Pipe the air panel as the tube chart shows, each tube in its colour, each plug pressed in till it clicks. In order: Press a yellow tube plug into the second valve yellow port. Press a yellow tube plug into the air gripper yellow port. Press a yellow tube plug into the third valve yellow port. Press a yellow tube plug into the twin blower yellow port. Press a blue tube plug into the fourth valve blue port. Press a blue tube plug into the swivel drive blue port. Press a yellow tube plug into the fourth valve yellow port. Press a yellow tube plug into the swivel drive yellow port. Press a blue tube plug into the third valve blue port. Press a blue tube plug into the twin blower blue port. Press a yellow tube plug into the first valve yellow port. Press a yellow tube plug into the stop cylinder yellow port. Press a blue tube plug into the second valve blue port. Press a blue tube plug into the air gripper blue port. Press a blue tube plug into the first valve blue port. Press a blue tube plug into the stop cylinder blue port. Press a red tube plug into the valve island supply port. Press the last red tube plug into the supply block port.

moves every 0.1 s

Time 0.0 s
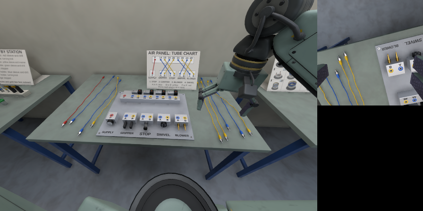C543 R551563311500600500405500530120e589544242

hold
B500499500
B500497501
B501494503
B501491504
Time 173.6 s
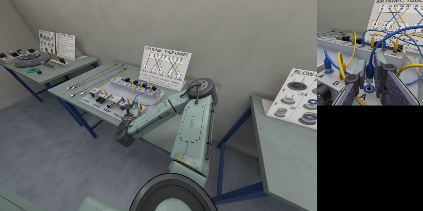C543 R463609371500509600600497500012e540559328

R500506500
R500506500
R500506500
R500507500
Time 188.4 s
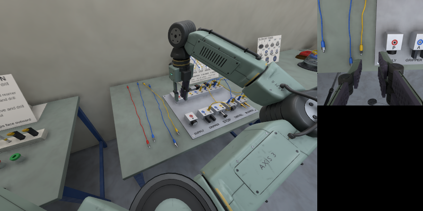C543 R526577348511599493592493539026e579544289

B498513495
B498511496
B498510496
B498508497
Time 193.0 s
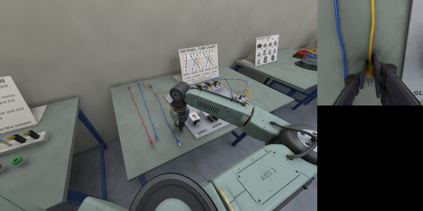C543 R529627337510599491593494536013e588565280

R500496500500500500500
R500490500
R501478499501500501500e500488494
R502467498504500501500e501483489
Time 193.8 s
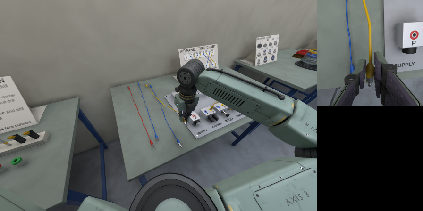C543 R531597334508599510594489533012e590553268

R505434490515503502500e503485466
R506435491515503502500e501486469
R507437493515502502500e499488473
R508436495515502502500e499490478
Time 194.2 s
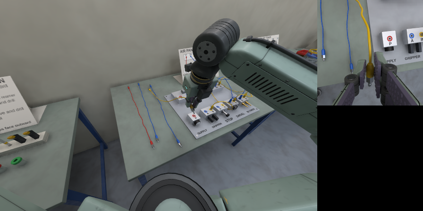C543 R534569330506595532595485526012e590547255

R510436499515502503500e498491483
R512439504515502503500e498493487
R514452513517502504500e501501491
R514470521518503504500e504511495
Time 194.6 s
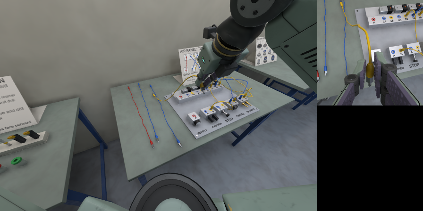C543 R539546333503585553597485519012e590545249

R515493533519503504500e509525498
R515513543520502505500e512539501
R515526550520502505500e512547505
R516532554519502505500e510551508
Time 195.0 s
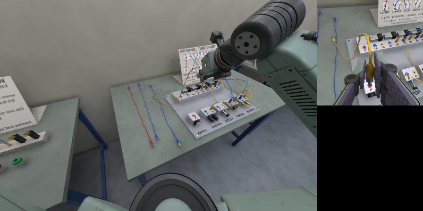C543 R545552352500567574598487512013e594559250

R516533555517501504500e507552511
R517532554516501504500e504551512
R517533555516501505500
R518532555516501505500
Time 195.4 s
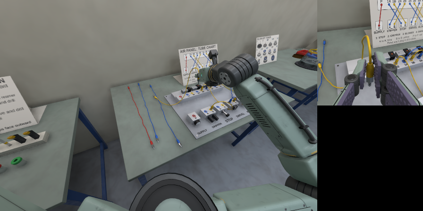C543 R553565375496549587599492508013e595580255

R517532554516500504500
R517533554516500504500
R516534551515500505500
R515536547513501504500e487539512
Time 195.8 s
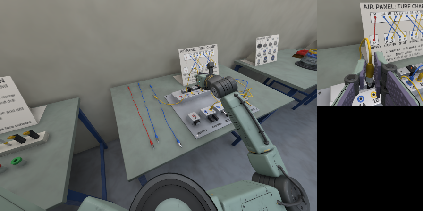C543 R560578397494528596600497507013e591602263

R511540537511501503500e493519503
R507543525508500502500e499506496
R504544512e498508493
R501544506501500501500e495516494
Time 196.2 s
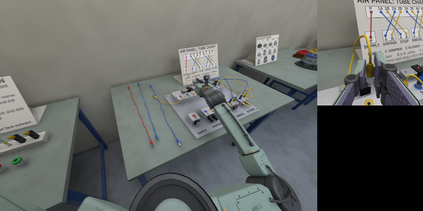C543 R563596407494519598600499507013e589608263

R499536503e493519496
R499526502
R500516501
R500509500e501499498
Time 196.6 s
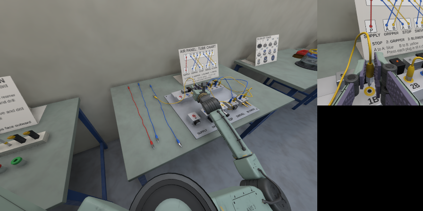C543 R563606408494519598600499506013e587614261

R500504500
hold
hold
hold
R499502500
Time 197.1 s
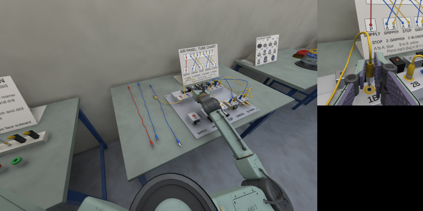C543 R563606408494519598600499506013e587613261

R499504500
R500505500
R500506500
R500506500
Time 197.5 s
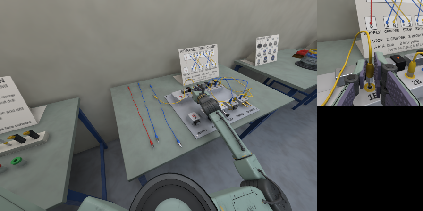C543 R563608408494519598600499507013e587614261

R500506500
R500506500
R500507500
R500508500
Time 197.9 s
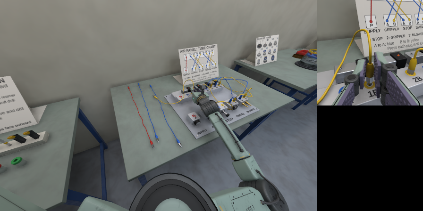C543 R563610408494518598600499506013e586616261

R500508500
R500510500499500500500
R500511501
R500513501
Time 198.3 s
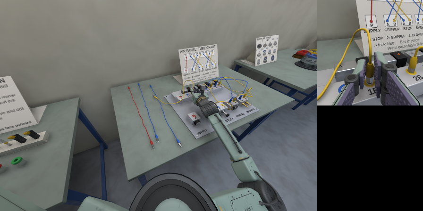C543 R563611408494517598600499507013e585617261

R500515501
R500514501
R500516501e502495500
R500502501500500500500e500500500
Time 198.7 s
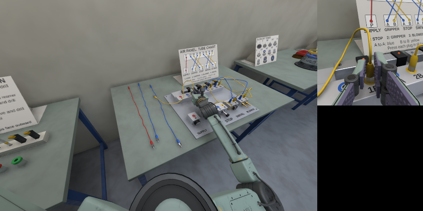C543 R563612408494515599600498507013e585619260

Re499501501
hold
hold
hold
